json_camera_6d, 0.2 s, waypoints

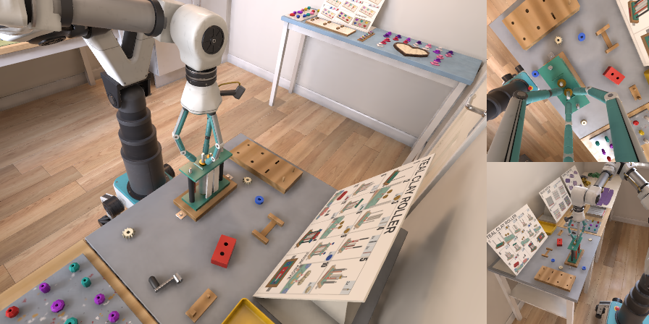R -100 -15 686, -9 72 68, -23 65 -72, 27, tips 0 -19 200, 16 9 200, -18 12 200. Base. Camera 637, 10 -72 -69
{"arm": {"position": [-0.100, -0.015, 0.686], "rotation": [0.970, 0.219, -0.108, -0.228, 0.653, -0.722], "gripper": 0.027, "thumb": [0.000, -0.019, 0.200], "index": [0.016, 0.009, 0.200], "middle": [-0.018, 0.012, 0.200]}, "base": [0.000, 0.000, 0.000]}

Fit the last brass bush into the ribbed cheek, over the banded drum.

{"arm": {"position": [-0.097, -0.049, 0.663], "rotation": [0.977, 0.196, -0.083, -0.194, 0.662, -0.724], "gripper": 0.026, "thumb": [0.000, -0.018, 0.200], "index": [0.016, 0.009, 0.200], "middle": [-0.017, 0.010, 0.200]}, "base": [0.000, 0.000, 0.000]}
